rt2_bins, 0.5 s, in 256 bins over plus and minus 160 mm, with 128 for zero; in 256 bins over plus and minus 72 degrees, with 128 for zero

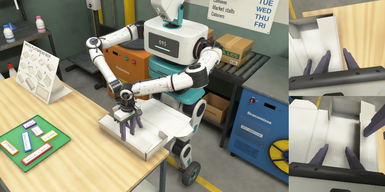R 431 53 839, 1 52 -86, 100 -2 0, 65. L 535 101 905, 6 -1 -100, 100 -3 6, 48. Base. Camera 1120 746 1784, -60 -54 -59, -66 75 -2

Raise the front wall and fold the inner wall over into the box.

0 128 128 128 128 128 128 124 127 128 124 128 130 128 160 128 128 128
